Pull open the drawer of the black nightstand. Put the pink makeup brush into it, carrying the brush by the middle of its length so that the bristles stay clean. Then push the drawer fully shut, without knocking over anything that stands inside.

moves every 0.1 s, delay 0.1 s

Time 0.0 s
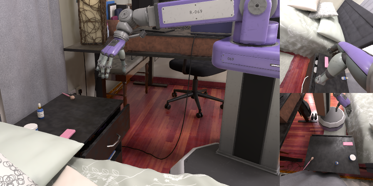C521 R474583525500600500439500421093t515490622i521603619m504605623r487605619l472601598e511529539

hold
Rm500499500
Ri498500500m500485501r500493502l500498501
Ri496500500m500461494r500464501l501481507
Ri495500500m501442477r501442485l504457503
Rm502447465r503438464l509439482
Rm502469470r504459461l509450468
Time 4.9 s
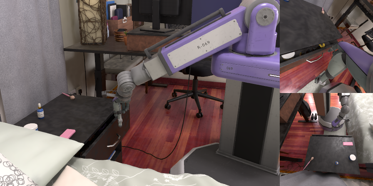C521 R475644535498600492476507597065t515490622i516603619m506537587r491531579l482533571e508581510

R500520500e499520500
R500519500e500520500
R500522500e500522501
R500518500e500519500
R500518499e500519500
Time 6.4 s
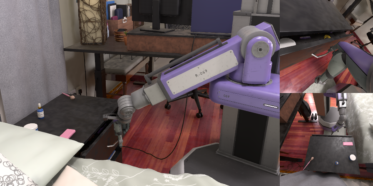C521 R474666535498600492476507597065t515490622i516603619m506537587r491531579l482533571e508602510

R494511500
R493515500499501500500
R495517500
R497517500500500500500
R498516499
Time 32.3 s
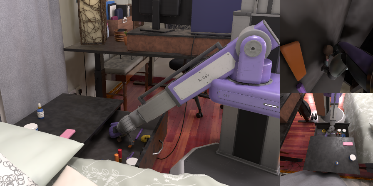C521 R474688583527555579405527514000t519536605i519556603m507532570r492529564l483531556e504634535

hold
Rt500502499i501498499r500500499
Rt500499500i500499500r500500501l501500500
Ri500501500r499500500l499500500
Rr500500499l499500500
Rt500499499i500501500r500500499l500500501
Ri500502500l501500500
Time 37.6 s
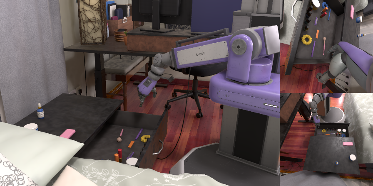C521 R516642591502590543430532436055t516497622i515599620m507536587r491531578l482532570e546579571

R555506480481480491500t499493500
R550507476482482491500
R538510478486486493500
R525514484490490495500
R512521491495495496500
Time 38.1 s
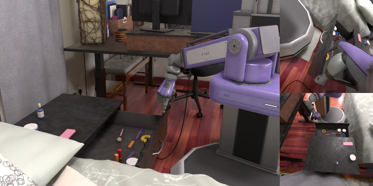C521 R538647581503598518454517413065t515490622i516604618m507536587r491531578l482532570e557584577

R504527496
R500526499
R498519500
R495510501
R492503501
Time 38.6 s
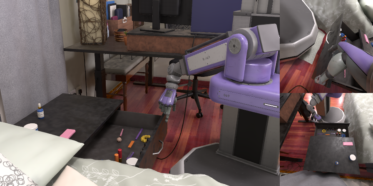C521 R538658581505599516456517412065t515490622i516604618m507536587r491531578l482532570e555593578

R489500502
R487499503501501501500
R482499505502503504500i499500500
R475500506504505507500
R469500508506506509500i497501499
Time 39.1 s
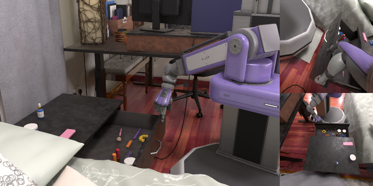C521 R530658583501598519452517414064t515490622i520603619m507536587r491531578l482532570e551593579

R465500509506507510500i496501499
R463500509506507511500
R463500509507507511500i495501499
R464500508507508511500i494502499
R463501508506508511500i494502499
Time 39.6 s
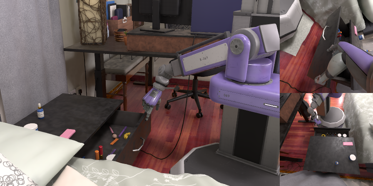C521 R511658588486594530440516422064t515490622i519603619m507536587r491531578l482532570e544595578

R463501508506508511500i493502499
R463500509506507510500i493502498
R463500509505505508500i492502498
R462500510503503505500
R466499509501502503500
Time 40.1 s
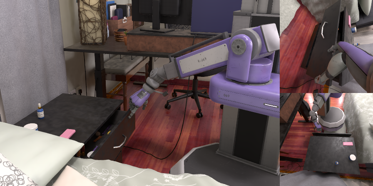C521 R491659593477589540431514429064t515490622i515603619m507536587r491531578l482532570e534598577

R471499508
R478499507
R482499505
R487499503i498502499
R491499502i499502499
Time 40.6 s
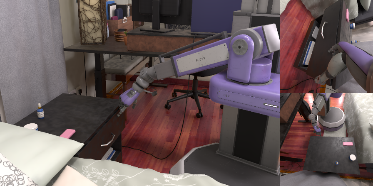C521 R480659596476589540431513429064t515490622i513603618m507536587r491531578l482532570e524599581

R494499502
R495499501i500503499
R495500502
R494501502
R494502502i496506497
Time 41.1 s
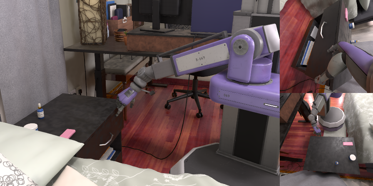C521 R478658597475589539431513428063t515490622i518600620m507536587r491531578l482532570e522599582

R494502502i495507496
R495501502i495508496
Ri492509495
Ri490509495
Ri489508496
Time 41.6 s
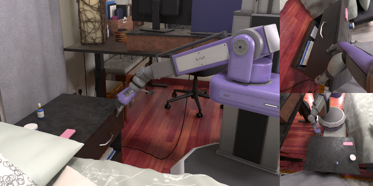C521 R477658597475589539432513428063t515490622i521600619m507536587r491531578l482532570e521599582

Ri488506497
Ri488504498
R500501500i488502498
R505501499i488501498
R512499498i489500498
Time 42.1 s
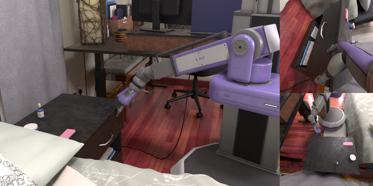C521 R478659596475589539432513428063t515490622i516600619m507536587r491531578l482532570e522599582

R517495496i491498499
R520487494i498499500
R520477493i502502500
R518472494i504504500
R515472495
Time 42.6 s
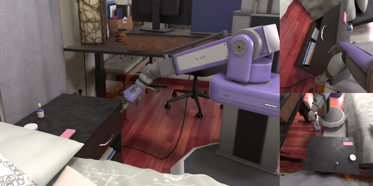C521 R487650594476588540430513429064t515490622i513601618m507536587r491531578l482532570e531591578

R511478497
R507485498
R503493499
hold
hold
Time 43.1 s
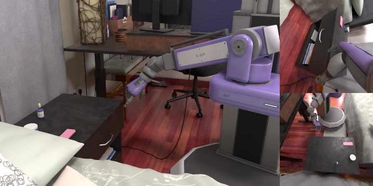C521 R490644593476588540430513429064t515490622i515603619m507536587r491531578l482532570e534586576

hold
hold
hold
hold
hold
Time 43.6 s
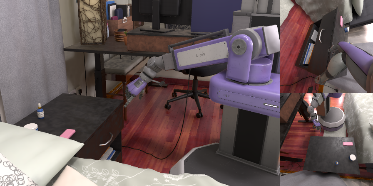C521 R490644593476588540430513429064t515490622i515603619m507536587r491531578l482532570e534586576

hold
hold
hold
hold
hold
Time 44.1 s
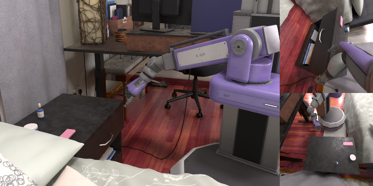C521 R490644593476588540430513429064t515490622i515603619m507536587r491531578l482532570e534586576

done
